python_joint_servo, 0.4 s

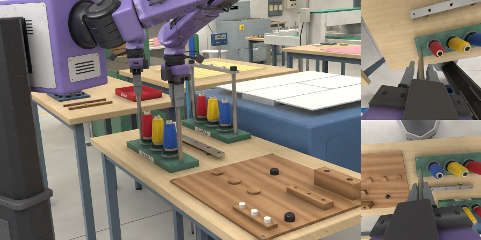R joints 118 53 48 127 -65 -78 -73, 393 -196 214, 0 0 -100, 32 95 0, 15. L joints 107 23 58 89 -51 -78 34, 524 85 213, 0 0 -100, -73 -68 0, 33. Torso joints 838. Base. Camera -784 -1088 534, 77 58 -25, 59 -81 -6
right.servo_j([2.067, 0.933, 0.843, 2.220, -1.138, -1.357, -1.267])
right.gripper.move(0.015)
left.servo_j([1.861, 0.394, 1.017, 1.560, -0.885, -1.363, 0.587])
left.gripper.move(0.033)
torso.move(0.838)
base.move(0.000, 0.000, 0.000)

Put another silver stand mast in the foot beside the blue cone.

right.servo_j([2.164, 0.861, 0.731, 2.210, -1.116, -1.252, -0.400])
right.gripper.move(0.000)
left.servo_j([1.859, 0.394, 1.017, 1.556, -0.884, -1.364, 0.584])
